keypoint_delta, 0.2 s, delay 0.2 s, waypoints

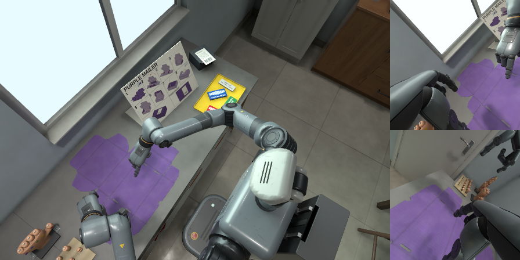R -177 1099 358, -10 99 3, -55 -3 -84, 69, tips 17 -12 122, 29 104 124, 6 44 75, -13 40 67. L -289 951 141, -1 100 2, 64 2 -76, 52, tips 17 3 124, 27 -88 124, 6 -44 75, -13 -40 67. Camera 1232, 6 90 44, 100 -6 0

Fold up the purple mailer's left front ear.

R480564469502500502497500495t500499500i500500500m500500501r500500500 L547660453458503518553496513t500486490i500509490m500500500r500500500
